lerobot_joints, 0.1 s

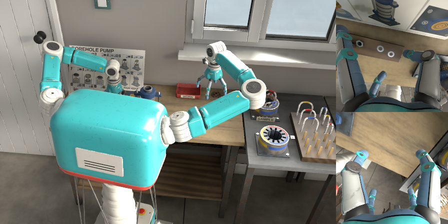R joints 94 81 -70 105 -72 96 -37, 447 -337 237, 1 1 -100, -13 -99 -1, 123, tips 0 -69 122, 69 0 123, 0 68 123, -67 0 123. L joints 96 52 -93 111 -85 71 50, 424 157 65, -1 0 -100, 90 -44 -1, 52, tips 0 39 120, 96 0 109, 0 -27 112, -97 0 108. Torso joints 324. Camera -933 -469 1247, 74 18 -65, 25 -97 2
{"right_j1.pos": 94.2, "right_j2.pos": 81.3, "right_j3.pos": -69.9, "right_j4.pos": 105.2, "right_j5.pos": -72.3, "right_j6.pos": 96.0, "right_j7.pos": -36.5, "right_grip.pos": 98, "right_thumb_x.pos": 0.0, "right_thumb_y.pos": -68.9, "right_thumb_z.pos": 122.4, "right_index_x.pos": 69.4, "right_index_y.pos": 0.0, "right_index_z.pos": 123.3, "right_middle_x.pos": 0.0, "right_middle_y.pos": 67.6, "right_middle_z.pos": 123.5, "right_ring_x.pos": -67.4, "right_ring_y.pos": 0.0, "right_ring_z.pos": 123.2, "left_j1.pos": 96.2, "left_j2.pos": 52.1, "left_j3.pos": -92.8, "left_j4.pos": 111.0, "left_j5.pos": -84.7, "left_j6.pos": 71.2, "left_j7.pos": 50.5, "left_grip.pos": 41, "left_thumb_x.pos": 0.0, "left_thumb_y.pos": 38.6, "left_thumb_z.pos": 119.5, "left_index_x.pos": 96.2, "left_index_y.pos": 0.0, "left_index_z.pos": 108.6, "left_middle_x.pos": 0.0, "left_middle_y.pos": -26.6, "left_middle_z.pos": 111.8, "left_ring_x.pos": -96.7, "left_ring_y.pos": 0.0, "left_ring_z.pos": 108.2, "t1.pos": 324.3}

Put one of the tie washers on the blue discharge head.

{"right_j1.pos": 94.2, "right_j2.pos": 81.3, "right_j3.pos": -69.9, "right_j4.pos": 105.2, "right_j5.pos": -72.3, "right_j6.pos": 96.0, "right_j7.pos": -36.5, "right_grip.pos": 98, "right_thumb_x.pos": 0.0, "right_thumb_y.pos": -68.8, "right_thumb_z.pos": 122.5, "right_index_x.pos": 68.7, "right_index_y.pos": 0.0, "right_index_z.pos": 123.2, "right_middle_x.pos": 0.0, "right_middle_y.pos": 67.7, "right_middle_z.pos": 123.4, "right_ring_x.pos": -67.9, "right_ring_y.pos": 0.0, "right_ring_z.pos": 123.1, "left_j1.pos": 94.2, "left_j2.pos": 51.1, "left_j3.pos": -94.4, "left_j4.pos": 110.4, "left_j5.pos": -87.4, "left_j6.pos": 69.1, "left_j7.pos": 51.3, "left_grip.pos": 28, "left_thumb_x.pos": 0.0, "left_thumb_y.pos": 26.6, "left_thumb_z.pos": 110.5, "left_index_x.pos": 96.5, "left_index_y.pos": 0.0, "left_index_z.pos": 108.3, "left_middle_x.pos": 0.0, "left_middle_y.pos": -20.5, "left_middle_z.pos": 111.4, "left_ring_x.pos": -96.6, "left_ring_y.pos": 0.0, "left_ring_z.pos": 108.2, "t1.pos": 324.6}
